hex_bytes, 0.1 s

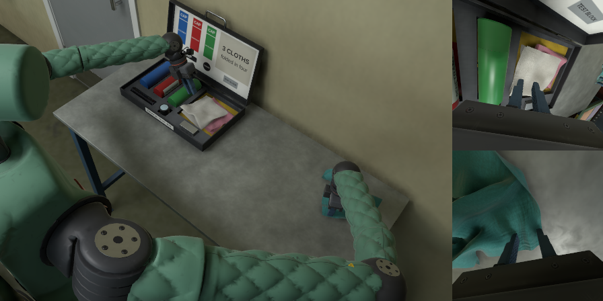R 418 1304 759, 0 100 0, -25 0 -97, 37. L -99 1225 1249, 36 88 -30, 68 -47 -56, 18. Base. Camera 1317, 3 79 61, 100 -3 0

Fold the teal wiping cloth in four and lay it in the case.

8078077FF800800800B0B800800800800800800D56800800800
